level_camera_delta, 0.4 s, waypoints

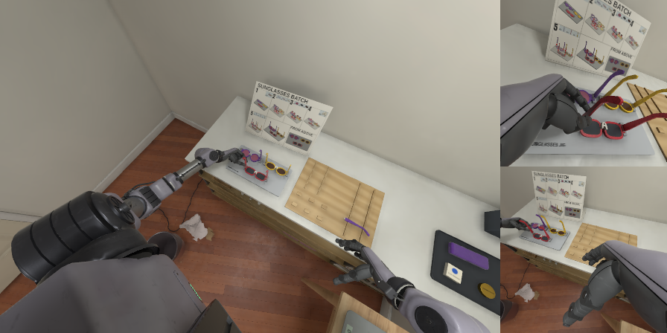R 268 583 -41, -57 82 -3, 44 34 83, 96, tips 15 -12 123, 26 105 124, 5 106 125, -16 106 122, -40 102 103. L -32 828 407, 73 57 -38, -30 -22 -93, 0, tips 15 -37 125, 21 -58 125, 5 -45 63, -12 -43 55, -28 -40 51. Base. Head 46 65. Camera 1727, 0 91 42, 100 0 0

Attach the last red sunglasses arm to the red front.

R500500500t500500500i500500500r500500500 L501504500500500500499t503489497i499512496m500500501r500500500l500500500
